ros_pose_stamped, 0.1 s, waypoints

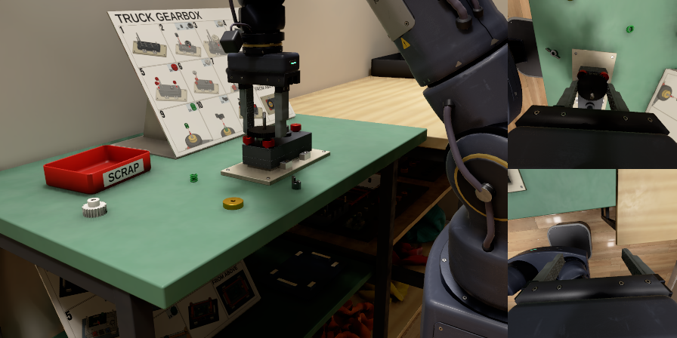R 266 -276 217, 0 0 -100, 0 -100 0, 110. L 468 66 75, 0 0 -100, 100 3 0, 53. Camera -22 703 263, 60 -74 -31, -78 -62 -3
right_pose: {position: {x: 0.2662, y: -0.2761, z: 0.2173}, orientation: {x: -1.000, y: 0.000, z: 0.001, w: 0.000}}
right_gripper: {position: 0.1100}
left_pose: {position: {x: 0.4685, y: 0.0659, z: 0.0751}, orientation: {x: 0.696, y: 0.718, z: 0.000, w: 0.000}}
left_gripper: {position: 0.0534}

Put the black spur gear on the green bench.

right_pose: {position: {x: 0.2662, y: -0.2761, z: 0.2174}, orientation: {x: -1.000, y: 0.000, z: 0.000, w: 0.000}}
left_pose: {position: {x: 0.4685, y: 0.0659, z: 0.0901}, orientation: {x: 0.696, y: 0.718, z: 0.000, w: -0.001}}
left_gripper: {position: 0.0437}
